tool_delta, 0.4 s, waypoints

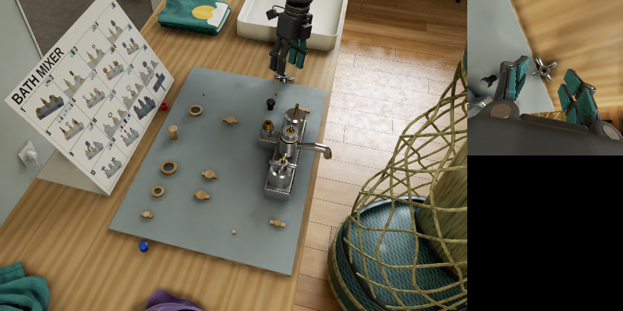R 155 737 934, -7 98 -17, 77 16 61, 63. Camera 797, 0 78 63, 100 0 0

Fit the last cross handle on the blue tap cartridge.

R499499533502502501500
